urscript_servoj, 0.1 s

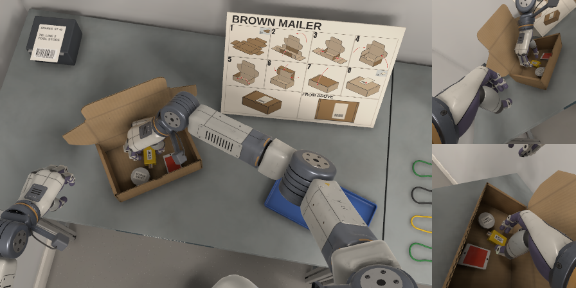R joints 49 6 -60 59 70 -59 -47, 572 69 41, -1 0 -100, 13 99 0, 38, tips 15 20 125, 24 73 126, 6 73 125, -10 40 65, -22 40 58. L joints 1 51 -9 118 58 -53 -7, 494 268 159, 18 -12 -98, -82 53 -21, 26, tips 15 -26 125, 21 -67 126, 4 -67 125, -12 -68 122, -27 -70 109. Torso joints 840. Camera 129 4 1245, 32 -9 -94, -29 -96 -1
servoj([0.8510, 0.1073, -1.0517, 1.0275, 1.2221, -1.0243, -0.8253]) # right
rq_move(155) # right
set_thumb([0.015, 0.020, 0.125]) # right
set_index([0.024, 0.073, 0.126]) # right
set_middle([0.006, 0.073, 0.125]) # right
set_ring([-0.010, 0.040, 0.065]) # right
set_little([-0.022, 0.040, 0.058]) # right
servoj([0.0171, 0.8939, -0.1523, 2.0512, 1.0102, -0.9191, -0.1302]) # left
rq_move(185) # left
set_thumb([0.015, -0.026, 0.125]) # left
set_index([0.021, -0.067, 0.126]) # left
set_middle([0.004, -0.067, 0.125]) # left
set_ring([-0.012, -0.068, 0.122]) # left
set_little([-0.027, -0.070, 0.109]) # left
set_torso([0.840])

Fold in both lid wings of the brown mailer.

servoj([0.8957, 0.1488, -1.0359, 1.1591, 1.2132, -1.1099, -0.7164]) # right
set_index([0.024, 0.074, 0.126]) # right
set_little([-0.021, 0.039, 0.059]) # right
set_thumb([0.015, -0.026, 0.124]) # left
set_middle([0.004, -0.067, 0.126]) # left
